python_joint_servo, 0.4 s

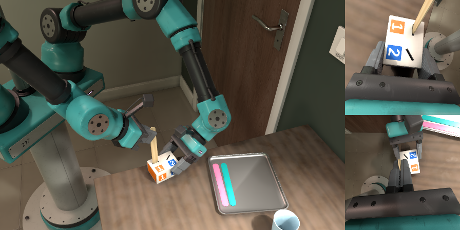R joints -10 33 130 -68 -19 15, 582 -51 167, 34 64 -68, 88 -48 0, 1. L joints -8 63 77 36 66 52, 620 -3 32, -39 -72 -58, -88 47 0, 60. Camera 947 -518 773, -39 63 -67, 85 52 -1
right.servo_j([-0.169, 0.571, 2.266, -1.184, -0.339, 0.260])
right.gripper.move(0.001)
left.servo_j([-0.148, 1.099, 1.350, 0.620, 1.150, 0.913])
left.gripper.move(0.060)

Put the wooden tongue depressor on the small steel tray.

right.servo_j([-0.207, 0.537, 2.233, -0.992, -0.253, 0.341])
right.gripper.move(0.000)
left.gripper.move(0.050)
